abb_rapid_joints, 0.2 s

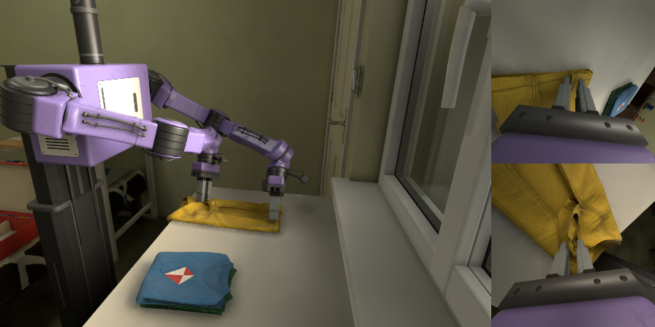R joints 71 -21 74 70 -57 -125 -17, 313 122 792, 0 -42 -91, -41 -83 38, 18. L joints 55 28 112 72 -71 -75 -128, 568 53 788, 0 -55 -83, 0 -83 55, 15. Torso joints 745. Base. Camera 642 -786 1258, -18 93 -33, 98 20 1
T_ROB_R: MoveAbsJ [71.5,-21.4,74.0,69.8,-57.2,-125.4,-16.8], vmax, fine, tool0;
T_ROB_R: g_MoveTo 17.7;
T_ROB_L: MoveAbsJ [54.8,28.0,111.7,71.6,-70.6,-75.1,-127.9], vmax, fine, tool0;
T_ROB_L: g_MoveTo 15.3;
Set_torso [744.6];
Set_base [0.0,0.0,0.0];

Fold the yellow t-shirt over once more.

T_ROB_R: MoveAbsJ [72.9,-18.8,78.5,73.7,-58.0,-125.0,-13.7], vmax, fine, tool0;
T_ROB_L: MoveAbsJ [57.7,31.0,110.3,75.2,-69.7,-78.5,-120.4], vmax, fine, tool0;
